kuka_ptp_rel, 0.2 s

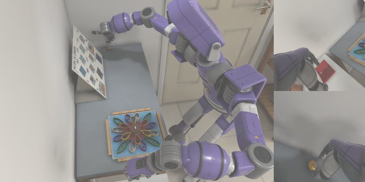R joints 127 85 -122 61 -115 76 -75, 311 -746 52, -1 1 -100, -51 -86 -1, 24, tips 15 20 124, 15 73 126, 6 44 75, -10 40 66. L joints 118 64 -77 94 90 -64 0, 578 283 221, 1 0 -100, -87 50 -1, 41, tips 15 -8 124, 15 -85 125, 6 -43 74, -10 -41 66. Torso joints 392. Base. Camera 742 635 1106, -29 -61 -74, -90 43 -1

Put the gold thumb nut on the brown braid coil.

R: PTP_REL {A1 -1.45, A2 -1.40, A3 -0.42, A4 -3.25, A5 2.00, A6 -1.58, A7 -0.83}
R: GRIP(24.1)
L: PTP_REL {A1 0.02, A2 0.03, A3 0.00, A4 0.09, A5 -0.03, A6 -0.01, A7 0.07}
L: GRIP(40.5)
